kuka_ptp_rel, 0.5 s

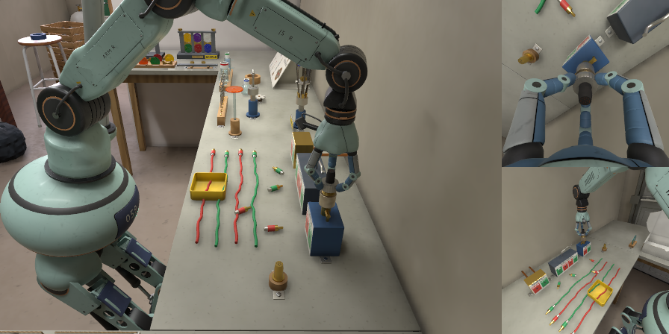R joints 7 32 76 1 62 -32, 563 -70 179, 0 0 -100, 91 41 0, 32, tips 0 -24 146, 21 13 146, -20 12 145. Torso joints 241. Camera 459 -748 618, -9 85 -52, 99 11 0

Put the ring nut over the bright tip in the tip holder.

PTP_REL {A1 0.08, A2 0.06, A3 -0.16, A4 0.01, A5 0.21, A6 -49.69}
GRIP(16.6)
SET_thumb({thumb_x 0.0, thumb_y -6.1, thumb_z 4.2})
SET_index({index_x 8.2, index_y 3.3, index_z 6.7})
SET_middle({middle_x -7.7, middle_y 4.1, middle_z 6.6})
